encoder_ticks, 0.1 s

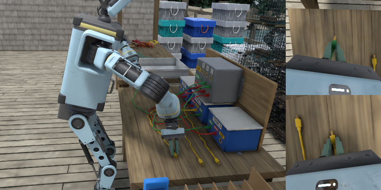R joints 87 49 -120 100 -129 78 -26, 390 -398 16, 3 -50 -86, -100 -9 1, 14. L joints 87 70 -121 123 -146 81 -31, 302 438 59, 14 48 -87, 97 -26 1, 14. Torso joints 484. Base. Camera 72 -1358 738, 14 91 -38, 99 -14 3
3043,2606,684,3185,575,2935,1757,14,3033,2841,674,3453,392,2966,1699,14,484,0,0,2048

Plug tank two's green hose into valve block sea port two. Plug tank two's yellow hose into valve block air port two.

3040,2604,683,3181,577,2933,1755,0,3080,2824,678,3538,404,3033,1666,0,485,0,0,2048
